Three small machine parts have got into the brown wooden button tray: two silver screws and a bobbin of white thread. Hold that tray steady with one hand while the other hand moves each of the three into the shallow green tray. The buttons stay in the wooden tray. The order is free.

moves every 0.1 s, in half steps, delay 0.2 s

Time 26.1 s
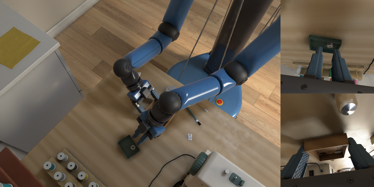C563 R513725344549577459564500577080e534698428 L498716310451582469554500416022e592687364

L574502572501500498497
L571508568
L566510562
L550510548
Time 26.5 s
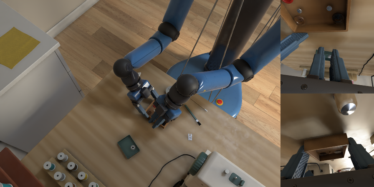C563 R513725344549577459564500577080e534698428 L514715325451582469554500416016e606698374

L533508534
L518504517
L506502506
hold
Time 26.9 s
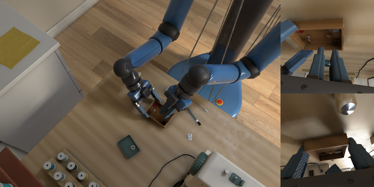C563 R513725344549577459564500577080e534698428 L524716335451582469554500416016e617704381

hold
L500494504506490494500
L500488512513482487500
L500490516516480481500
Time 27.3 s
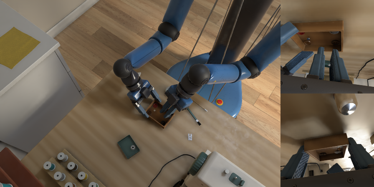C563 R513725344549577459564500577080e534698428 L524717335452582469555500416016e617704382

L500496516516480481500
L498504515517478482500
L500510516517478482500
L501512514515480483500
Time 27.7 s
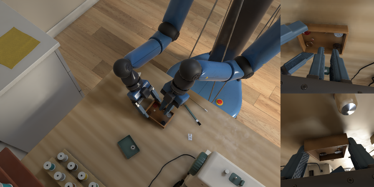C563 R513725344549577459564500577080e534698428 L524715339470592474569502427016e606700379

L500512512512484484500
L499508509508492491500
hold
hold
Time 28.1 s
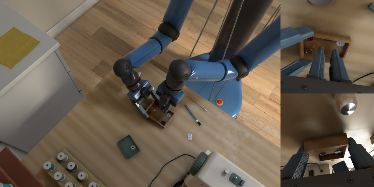C563 R513725344549577459564500577080e534698428 L523718341483596479577500436016e601697378

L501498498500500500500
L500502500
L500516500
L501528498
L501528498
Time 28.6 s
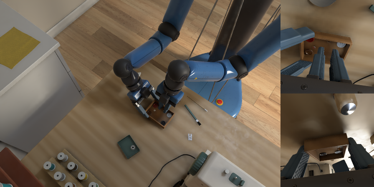C563 R513725344549577459564500577080e534698428 L523718341483597480577500436016e601696378

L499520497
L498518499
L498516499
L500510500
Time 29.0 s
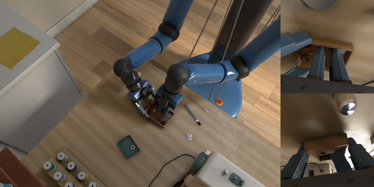C563 R513725344549577459564500577080e534698428 L523724341483597480577500436016e602698378

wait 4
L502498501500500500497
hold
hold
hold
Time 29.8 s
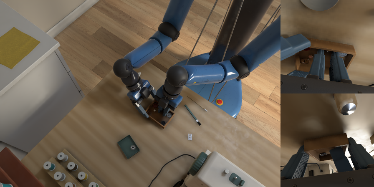C563 R513725344549577459564500577080e534698428 L523726341483597480577500436016e603698378

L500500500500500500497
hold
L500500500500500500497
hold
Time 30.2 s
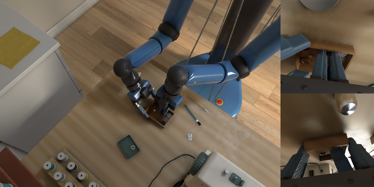C563 R513725344549577459564500577080e534698428 L523726341483597480577500436009e603698378

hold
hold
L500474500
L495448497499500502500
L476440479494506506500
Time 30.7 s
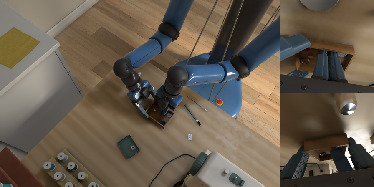C563 R513725344549577459564500577080e534698428 L523726341483597480577500436007e603698378

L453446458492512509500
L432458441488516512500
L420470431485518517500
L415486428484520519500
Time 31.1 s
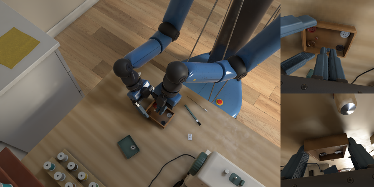C563 R513725344549577459564500577080e534698428 L518714336478595478574501432007e597694375

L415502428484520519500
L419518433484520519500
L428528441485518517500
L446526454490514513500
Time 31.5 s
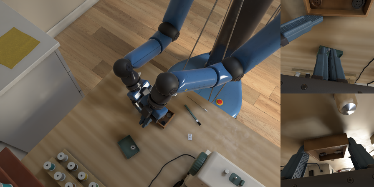C563 R513725344549577459564500577080e534698428 L500711321464589472563501423007e590686368

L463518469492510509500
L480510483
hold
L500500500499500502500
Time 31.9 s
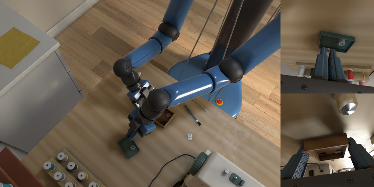C563 R513725344549577459564500577080e534698428 L487717310452582469554500416007e585680363

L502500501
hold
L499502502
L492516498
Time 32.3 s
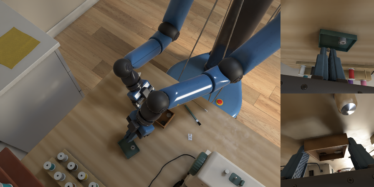C563 R513725344549577459564500577080e534698428 L486717309452582469554500416007e585680364

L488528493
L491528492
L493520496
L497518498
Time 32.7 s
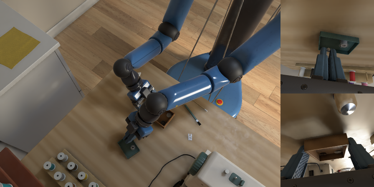C563 R513725344549577459564500577080e534698428 L485720309452582469554500416007e584679363

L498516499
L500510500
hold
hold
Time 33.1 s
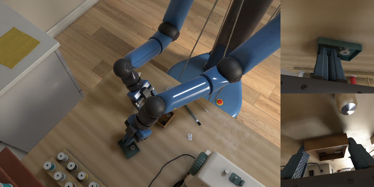C563 R513725344549577459564500577080e534698428 L484725308452582469554500416007e584678363

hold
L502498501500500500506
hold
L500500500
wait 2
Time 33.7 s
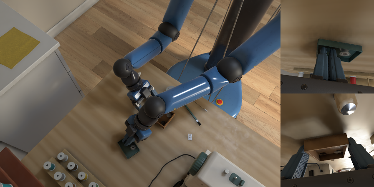C563 R513725344549577459564500577080e534698428 L484725308452582469554500416007e584678363

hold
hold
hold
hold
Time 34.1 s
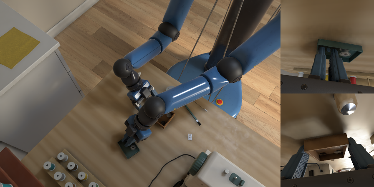C563 R513725344549577459564500577080e534698428 L484725308452582469554500416013e584678363

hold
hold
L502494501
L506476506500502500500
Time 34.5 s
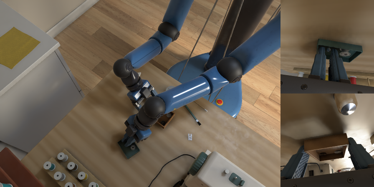C563 R513725344549577459564500577080e534698428 L484725308452582469554500416013e584678363

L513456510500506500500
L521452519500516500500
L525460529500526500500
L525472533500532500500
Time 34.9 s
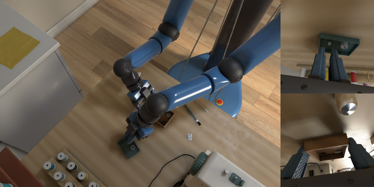C563 R513725344549577459564500577080e534698428 L487717310450582472549500413013e586681363

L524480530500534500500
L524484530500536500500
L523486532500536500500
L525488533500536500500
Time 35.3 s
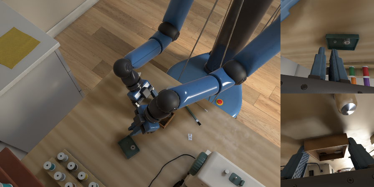C563 R513725344549577459564500577080e534698428 L491713317445582483529500404013e591685364

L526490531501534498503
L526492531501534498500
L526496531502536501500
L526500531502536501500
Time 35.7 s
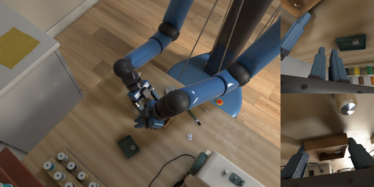C563 R513725344549577459564500577080e534698428 L497710324443582498502500400013e595688364

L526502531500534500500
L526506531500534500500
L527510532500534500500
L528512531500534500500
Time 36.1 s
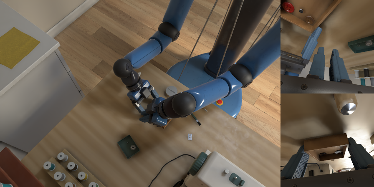C563 R513725344549577459564500577080e534698428 L503711331444582514476500403016e598690363

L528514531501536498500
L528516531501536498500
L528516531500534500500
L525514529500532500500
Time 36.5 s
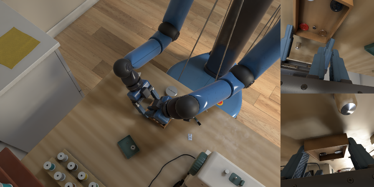C563 R513725344549577459564500577080e534698428 L509714337450582528451500413016e600692363

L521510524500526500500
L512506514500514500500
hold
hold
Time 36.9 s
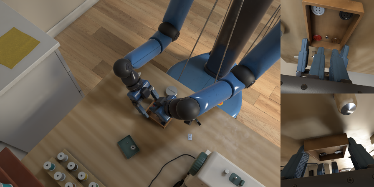C563 R513725344549577459564500577080e534698428 L514717343457582538433500426016e602693364

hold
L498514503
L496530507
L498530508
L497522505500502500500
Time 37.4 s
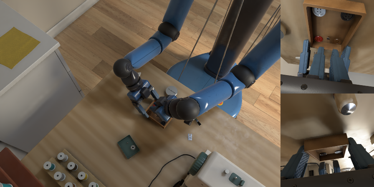C563 R513725344549577459564500577080e534698428 L514718343457582538433500426016e602693364

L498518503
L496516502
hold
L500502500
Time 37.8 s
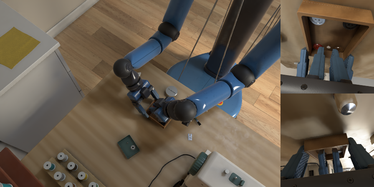C563 R513725344549577459564500577080e534698428 L513723345458582539432500426016e602694365

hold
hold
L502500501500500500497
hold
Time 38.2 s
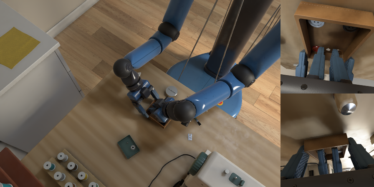C563 R513725344549577459564500577080e534698428 L513725345458582539432500426016e602694365

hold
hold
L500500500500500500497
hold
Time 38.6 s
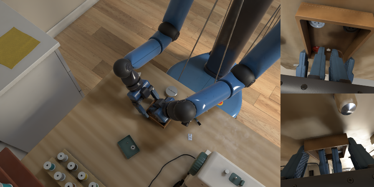C563 R513725344549577459564500577080e534698428 L513725345458582539432500426013e603694365

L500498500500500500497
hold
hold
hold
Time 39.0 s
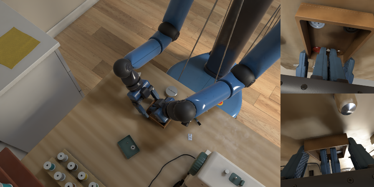C563 R513725344549577459564500577080e534698428 L513725345458582539432500426008e603694365

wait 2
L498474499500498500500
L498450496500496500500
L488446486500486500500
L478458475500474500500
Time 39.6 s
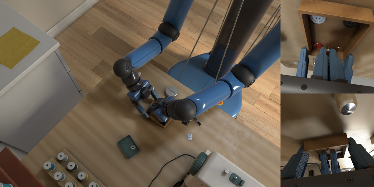C563 R513725344549577459564500577080e534698428 L512721345457582538433500426007e602694365

L473470468500468500500
L471480467500466500500
L469484466500464500500
L470486464500464500500
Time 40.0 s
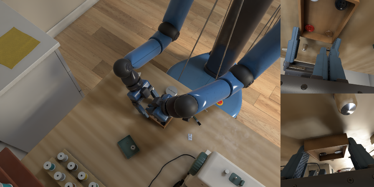C563 R513725344549577459564500577080e534698428 L508713339451582530449500414007e600691364

L472488465500464500500
L472492465500464500500
L472494465500466500500
L472496465499466502500
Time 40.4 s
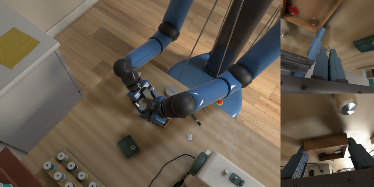C563 R513725344549577459564500577080e534698428 L501710331445582515474501403007e597690363

L475500464499464502500
L475504464500464500500
L473508463500464500500
L474510466498466499500
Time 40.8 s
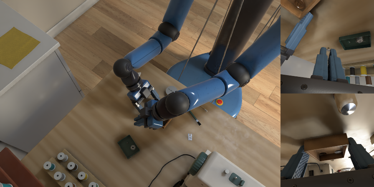C563 R513725344549577459564500577080e534698428 L495710323442582500501501400007e594687363

L475514467498466499500
L475516464500464500500
L475518464500464500500
L476514465499466502500
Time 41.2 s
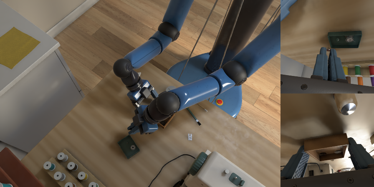C563 R513725344549577459564500577080e534698428 L489713315445582485527500404007e590684362

L479514469499468502500
L483512474500472500500
L490506485
L498502496498496499500
